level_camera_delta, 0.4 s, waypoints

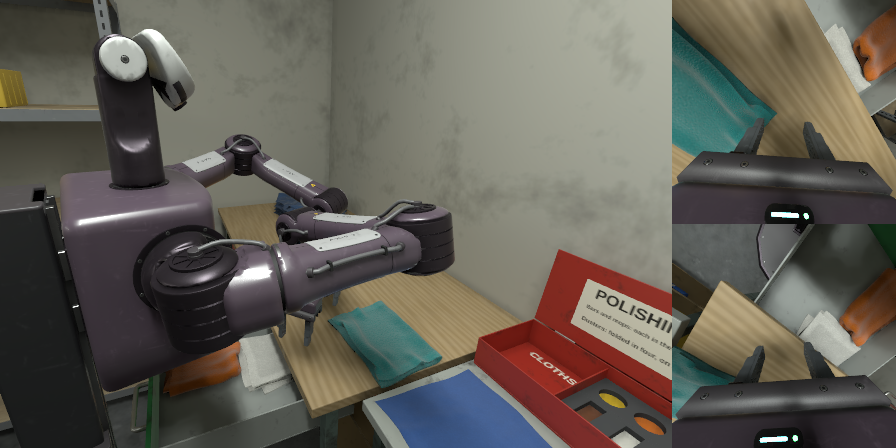R -82 535 686, -5 100 5, -94 -6 35, 56. L -17 535 857, -6 100 3, -94 -7 34, 56. Base. Camera 1441, 1 34 94, 100 -3 0

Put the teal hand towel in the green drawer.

R511499499500495500500 L503499503500495500500
